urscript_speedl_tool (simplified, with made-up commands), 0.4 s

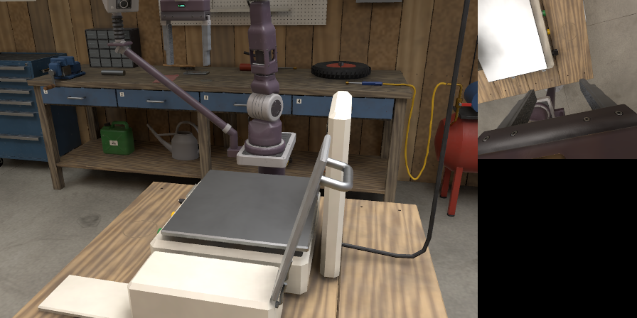R -131 162 1103, -1 100 -2, -97 0 24, 85. Camera 570, -1 36 93, 100 2 0

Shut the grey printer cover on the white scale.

speedl(in_tool([0.136, -0.169, -0.005, -0.07, 0.35, -0.04]), a=5)
rq_move(88)
